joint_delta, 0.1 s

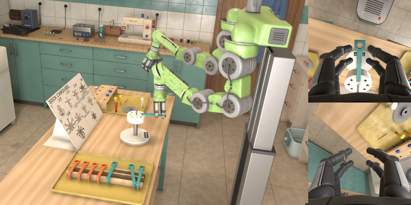R joints 40 25 53 28 36 -109 -55, 557 -592 1087, 22 -16 -96, 63 78 1, 34, tips 18 -25 146, 18 24 146, -18 25 146, -18 -24 147. L joints -39 -10 70 46 55 -137 17, 409 -89 1013, -5 -2 -100, -25 97 -1, 37, tips 19 27 147, 18 -26 147, -18 -25 146, -18 25 146. Torso joints 845. Base. Camera 248 1449 1809, 11 -90 -43, -99 -16 7

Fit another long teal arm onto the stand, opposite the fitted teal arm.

R500500500500500500500501i500500500m500500500r500500500 L500496541481525466526499i500500500m500499500r500501500 B500500500
